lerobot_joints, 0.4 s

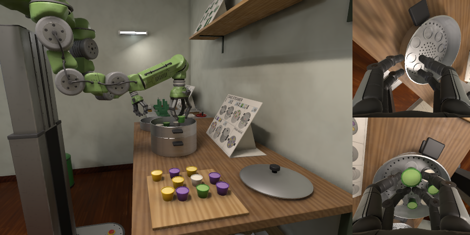R joints -15 10 64 37 122 145 -64, 563 -68 1035, 0 0 -100, -94 -35 0, 35, tips 18 -25 147, 18 26 148, -18 8 147, -18 -8 147. L joints 60 -4 52 56 158 131 -133, 390 529 943, 35 -22 -91, 77 -48 42, 29, tips 18 23 146, 18 -23 146, -18 -23 146, -18 23 147. Torso joints 799. Base. Camera 364 -1035 1242, 18 96 -21, 98 -19 -2
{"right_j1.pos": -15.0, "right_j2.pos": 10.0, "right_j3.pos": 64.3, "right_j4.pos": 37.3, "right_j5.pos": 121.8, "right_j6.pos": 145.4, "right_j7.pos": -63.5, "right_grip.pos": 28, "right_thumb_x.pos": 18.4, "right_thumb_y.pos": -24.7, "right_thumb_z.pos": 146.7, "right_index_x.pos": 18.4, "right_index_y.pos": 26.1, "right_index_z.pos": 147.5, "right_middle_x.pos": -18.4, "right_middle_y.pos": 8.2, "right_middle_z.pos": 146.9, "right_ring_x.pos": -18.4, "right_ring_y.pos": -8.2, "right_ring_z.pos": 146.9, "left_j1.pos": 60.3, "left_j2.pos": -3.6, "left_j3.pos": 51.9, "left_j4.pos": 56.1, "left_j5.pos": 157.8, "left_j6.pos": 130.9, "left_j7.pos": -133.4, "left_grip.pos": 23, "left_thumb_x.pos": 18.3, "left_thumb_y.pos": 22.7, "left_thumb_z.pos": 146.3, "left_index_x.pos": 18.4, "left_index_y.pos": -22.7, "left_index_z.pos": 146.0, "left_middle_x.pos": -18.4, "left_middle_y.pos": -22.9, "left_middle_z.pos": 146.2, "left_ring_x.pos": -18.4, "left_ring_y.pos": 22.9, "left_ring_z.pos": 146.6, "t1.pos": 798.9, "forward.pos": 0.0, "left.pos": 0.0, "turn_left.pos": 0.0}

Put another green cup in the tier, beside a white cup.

{"right_j1.pos": -14.9, "right_j2.pos": 9.5, "right_j3.pos": 56.2, "right_j4.pos": 42.4, "right_j5.pos": 127.4, "right_j6.pos": 138.1, "right_j7.pos": -57.7, "right_grip.pos": 16, "right_thumb_x.pos": 18.4, "right_thumb_y.pos": -17.5, "right_thumb_z.pos": 145.3, "right_index_x.pos": 18.4, "right_index_y.pos": 15.0, "right_index_z.pos": 145.0, "right_middle_x.pos": -18.4, "right_middle_y.pos": 8.0, "right_middle_z.pos": 146.8, "right_ring_x.pos": -18.4, "right_ring_y.pos": -8.0, "right_ring_z.pos": 146.8, "left_j1.pos": 60.3, "left_j2.pos": -3.6, "left_j3.pos": 51.9, "left_j4.pos": 56.1, "left_j5.pos": 157.8, "left_j6.pos": 130.9, "left_j7.pos": -133.4, "left_grip.pos": 23, "left_thumb_x.pos": 18.3, "left_thumb_y.pos": 22.6, "left_thumb_z.pos": 146.3, "left_index_x.pos": 18.4, "left_index_y.pos": -22.1, "left_index_z.pos": 146.0, "left_middle_x.pos": -18.4, "left_middle_y.pos": -23.2, "left_middle_z.pos": 146.2, "left_ring_x.pos": -18.4, "left_ring_y.pos": 23.1, "left_ring_z.pos": 145.9, "t1.pos": 798.9, "forward.pos": 0.1, "left.pos": -0.1, "turn_left.pos": 0.0}
